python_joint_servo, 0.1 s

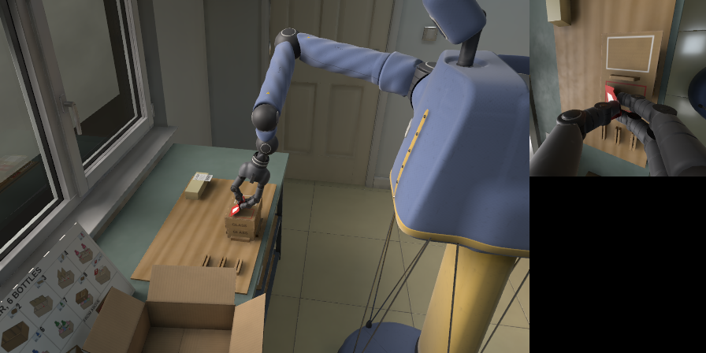R joints 97 29 -112 122 -71 -24 0, 687 -82 167, 34 0 -94, -94 -1 -34, 0, tips 0 -7 175, 15 7 177, -15 5 178. Torso joints 738. Base. Camera 396 1185 1060, 14 -84 -52, -99 -17 1
arm.servo_j([1.699, 0.513, -1.958, 2.122, -1.240, -0.418, -0.001])
arm.gripper.move(0.000)
arm.move_thumb(0.000, -0.007, 0.175)
arm.move_index(0.015, 0.007, 0.177)
arm.move_middle(-0.015, 0.005, 0.178)
torso.move(0.738)
base.move(0.000, 0.000, 0.000)

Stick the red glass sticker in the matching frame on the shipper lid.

arm.servo_j([1.700, 0.515, -1.943, 2.057, -1.238, -0.274, -0.064])
arm.move_thumb(0.000, -0.003, 0.173)
arm.move_index(0.015, 0.001, 0.174)
arm.move_middle(-0.015, -0.005, 0.173)
torso.move(0.741)
